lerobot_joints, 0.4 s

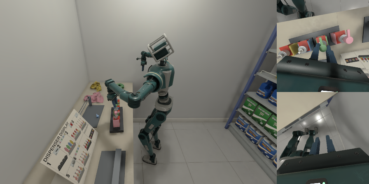R joints 128 80 -111 126 -75 99 35, 332 -333 281, 0 0 -100, 18 -98 0, 22. L joints 94 89 -91 118 -82 103 -148, 305 410 208, -21 -1 -98, -4 100 -1, 22. Torso joints 441. Base. Camera -207 1205 883, 31 -81 -50, -93 -38 4
{"right_j1.pos": 128.1, "right_j2.pos": 80.0, "right_j3.pos": -111.3, "right_j4.pos": 125.6, "right_j5.pos": -75.4, "right_j6.pos": 99.2, "right_j7.pos": 35.4, "right_grip.pos": 20, "left_j1.pos": 93.7, "left_j2.pos": 89.1, "left_j3.pos": -90.8, "left_j4.pos": 117.6, "left_j5.pos": -82.0, "left_j6.pos": 102.7, "left_j7.pos": -148.4, "left_grip.pos": 20, "t1.pos": 441.1, "forward.pos": 0.0, "left.pos": 0.0, "turn_left.pos": 0.0}

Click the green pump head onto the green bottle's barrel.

{"right_j1.pos": 128.0, "right_j2.pos": 79.7, "right_j3.pos": -111.3, "right_j4.pos": 125.5, "right_j5.pos": -75.3, "right_j6.pos": 99.1, "right_j7.pos": 35.5, "right_grip.pos": 20, "left_j1.pos": 91.7, "left_j2.pos": 89.0, "left_j3.pos": -92.1, "left_j4.pos": 117.4, "left_j5.pos": -83.6, "left_j6.pos": 99.8, "left_j7.pos": -149.0, "left_grip.pos": 13, "t1.pos": 440.9, "forward.pos": 0.0, "left.pos": 0.0, "turn_left.pos": 0.0}
